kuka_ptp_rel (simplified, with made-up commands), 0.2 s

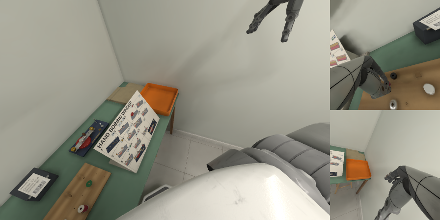R joints -28 91 75 112 101 -98 20, 382 -584 615, 0 0 -100, 100 0 0, 104, tips 9 -10 133, 25 112 135, 7 113 135, -11 113 131. L joints -46 32 1 131 -9 -75 84, 198 537 58, 0 0 -100, -35 -94 0, 6, tips 16 -36 134, 16 -67 136, 7 -48 68, -11 -46 61. Torso joints 841. Base. Camera 120 -36 737, 59 -29 -75, -45 -90 0

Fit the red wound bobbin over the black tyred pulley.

R: PTP_REL {A1 0.01, A2 0.15, A3 -0.01, A4 -0.17, A5 0.04, A6 -0.01, A7 -0.03}
L: PTP_REL {A1 4.85, A2 1.53, A3 -2.60, A4 2.34, A5 0.13, A6 -5.61, A7 -0.99}
L: GRIP(0.0)
SET_torso({t1 -1.0})
